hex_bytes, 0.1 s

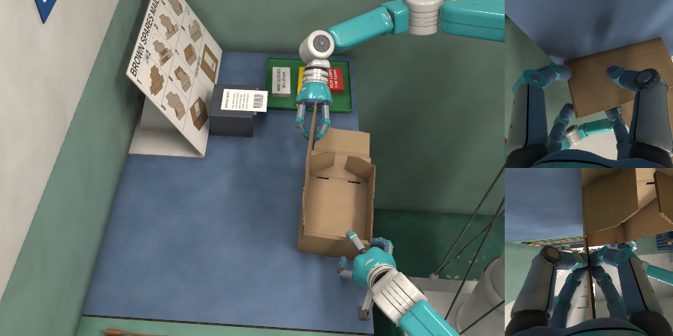R 139 928 862, -5 55 -83, 60 -65 -47, 3, tips 0 -8 116, 8 0 117, 0 8 117, -9 0 118. L 222 990 597, -14 59 79, -86 32 -39, 59, tips 0 36 123, 36 0 123, 0 -37 123, -39 0 124. Base. Camera 1821, 0 77 64, 100 0 0

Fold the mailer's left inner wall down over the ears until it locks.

7EB7F27FE7ED82D7D0FFF8008008008008008008008008008008008008008008008008008008B98008008008008008008008008008118007FD800800800
